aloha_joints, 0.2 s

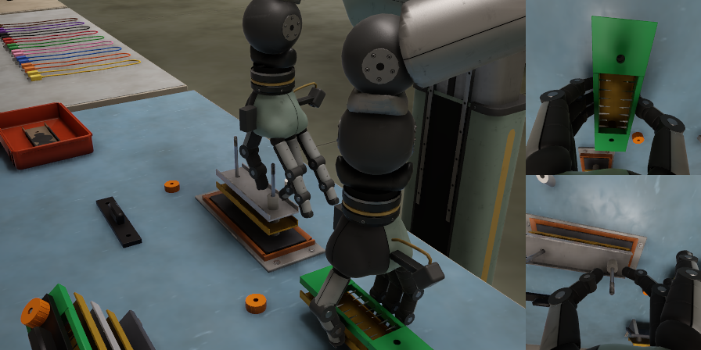R joints 107 -11 -110 91 -66 15 87, 428 130 98, 0 1 -100, -25 97 1, 27, tips 0 -24 145, 23 91 138, 0 20 146, -23 84 142. L joints 106 63 -125 110 -68 -1 -46, 460 379 38, 1 0 -100, 100 -1 0, 46, tips 0 34 145, 23 -30 146, 0 -30 146, -23 -30 147. Torso joints 728. Base. Camera 813 776 488, -44 -78 -45, -87 50 -1
[1.854, 1.107, -2.187, 1.917, -1.186, -0.010, -0.809, 0.36, 0.000, 0.034, 0.145, 0.023, -0.030, 0.146, 0.000, -0.030, 0.146, -0.023, -0.030, 0.147, 1.860, -0.184, -1.927, 1.589, -1.146, 0.268, 1.526, 0.21, 0.000, -0.024, 0.145, 0.023, 0.091, 0.138, 0.000, 0.020, 0.146, -0.023, 0.084, 0.142, 0.728, 0.000, 0.000, 0.000]

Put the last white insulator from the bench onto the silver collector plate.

[1.855, 1.108, -2.186, 1.918, -1.187, -0.010, -0.808, 0.25, 0.000, 0.010, 0.138, 0.023, -0.016, 0.143, 0.000, -0.016, 0.143, -0.023, -0.017, 0.144, 1.928, -0.161, -1.861, 1.606, -1.200, 0.331, 1.524, 0.25, 0.000, -0.025, 0.145, 0.023, 0.101, 0.130, 0.000, 0.023, 0.146, -0.023, 0.097, 0.133, 0.728, 0.000, 0.000, 0.000]
